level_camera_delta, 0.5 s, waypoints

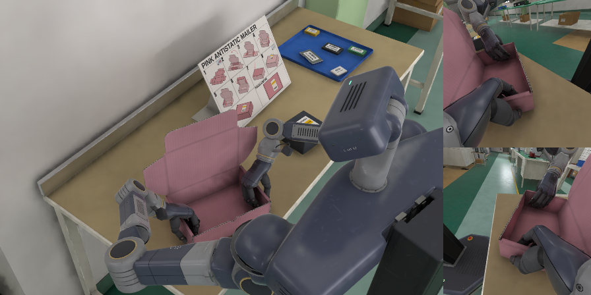R 133 1210 1001, 26 88 -39, -88 5 -48, 4, tips 16 36 124, 18 55 123, 5 56 123, -12 57 122, -28 63 109. L -90 1211 871, 23 92 -31, -79 -1 -61, 8, tips 10 -37 124, 21 -57 122, 4 -63 123, -12 -62 120, -27 -66 109. Base. Camera 1241, 0 69 72, 100 -1 0

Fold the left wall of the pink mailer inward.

R499500501500500500496t505533483i502487495m500496498r500496498l501500500 L501501499492496493492t507477490i500501501m500500500r500501499l500500500 B500500500
